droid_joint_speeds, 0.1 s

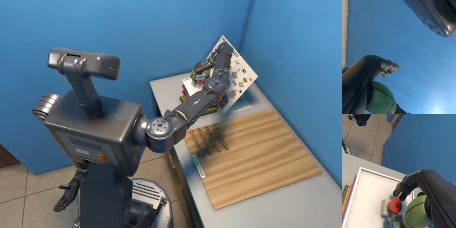R joints 85 29 -78 32 116 -97 -98, 583 -264 1000, 0 0 -100, -23 97 0, 30, tips 15 24 124, 24 69 125, 6 69 125, -10 40 66, -21 39 60. L joints 8 18 -120 27 117 -98 -6, -144 284 701, -64 16 75, 77 15 62, 96, tips 15 12 123, 21 -106 124, 4 -106 125, -13 -107 122, -28 -104 102. Torso joints 457. Base. Camera -364 -386 1854, 61 19 -77, 29 -96 -1

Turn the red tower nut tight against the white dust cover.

[0.00, 0.01, 0.00, 0.01, 0.00, 0.00, 0.00, 0.74, 0.000, 0.048, 0.000, 0.000, -0.030, 0.000, 0.000, -0.050, 0.000, 0.000, 0.000, 0.000, 0.000, 0.000, 0.000, 0.00, 0.00, 0.00, 0.01, 0.00, 0.00, 0.01, 0.00, 0.000, 0.000, 0.000, 0.000, 0.000, 0.000, 0.000, 0.000, 0.000, 0.000, 0.000, 0.000, 0.000, 0.000, 0.000, 0.000, 0.000, 0.000, 0.00]
